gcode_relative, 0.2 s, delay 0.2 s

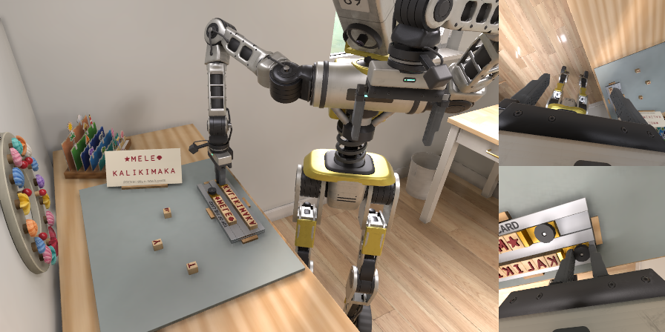R 26 -432 45, 0 0 -100, -83 -55 0, 26. L 442 -14 475, 0 0 -100, 0 -100 0, 110. Base. Camera 1026 -171 766, -83 -13 -54, -16 99 0

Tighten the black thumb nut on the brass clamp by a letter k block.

T1 G91 G1 X0.0 Y0.0 Z0.0 A0.0 B0.0 C0.0 S41.2
